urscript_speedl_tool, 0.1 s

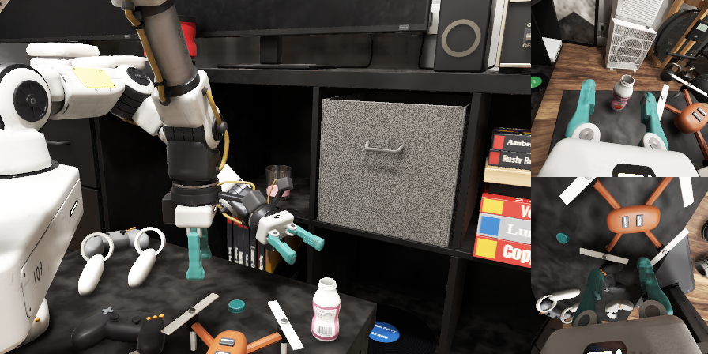R -94 277 553, 0 100 0, -1 0 -100, 48. L 72 331 707, 67 27 -69, -72 0 -70, 64. Camera 462, 0 27 96, 100 -1 0

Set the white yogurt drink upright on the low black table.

speedl(in_tool([0.000, 0.000, 0.000, 0.00, 0.00, 0.00]), a=5) # right
rq_move(85) # right
speedl(in_tool([0.010, 0.000, -0.010, 0.00, 0.00, 0.00]), a=5) # left
rq_move(30) # left
